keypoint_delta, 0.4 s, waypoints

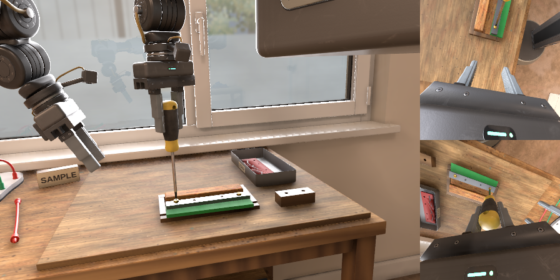R -86 103 591, 0 100 0, -72 0 -69, 33. L -230 158 559, 47 88 10, 21 0 -98, 56. Camera 1048, -1 23 97, 100 5 0

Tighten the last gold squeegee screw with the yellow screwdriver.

R500500498459500485539499516 L500500500500500500500500500
